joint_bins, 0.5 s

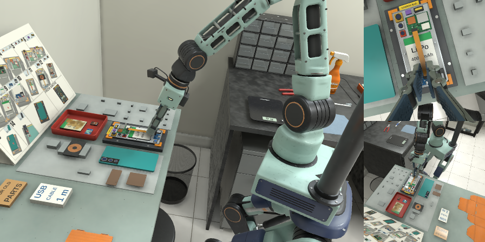R joints 38 19 62 129 -39 26 32, 457 136 872, 32 12 -94, 35 -94 0, 9. Torso joints 253. Base. Camera 52 847 1444, 33 -77 -55, -88 -46 11

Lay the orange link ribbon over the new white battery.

118 128 118 131 120 122 138 13 128 128 128 128
